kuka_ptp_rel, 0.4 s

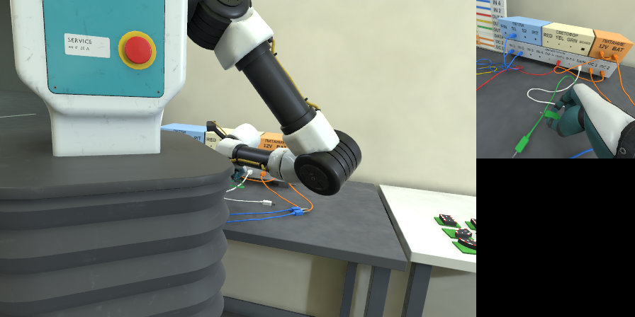R joints -28 36 120 6 -47 80, 369 -345 81, 32 37 -87, 75 -66 0, 3, tips 17 33 124, 16 58 126, 7 45 62, -10 43 56, -22 42 51. Torso joints 417. Base. Camera -564 31 395, 88 -42 -23, -42 -91 6

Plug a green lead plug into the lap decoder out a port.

PTP_REL {A1 5.87, A2 -1.05, A3 -4.49, A4 -12.37, A5 -8.08, A6 25.35}
GRIP(0.0)
